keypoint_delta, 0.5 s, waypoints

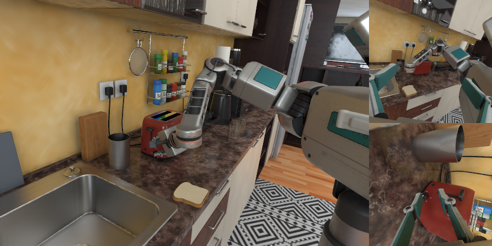R -89 414 854, -47 54 70, -46 -83 32, 39. L 308 84 354, -41 7 91, 91 -5 41, 144. Camera 518, 2 33 94, 100 -7 0

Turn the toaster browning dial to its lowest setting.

R501525499510489517509488512 L500500500501500500500500500
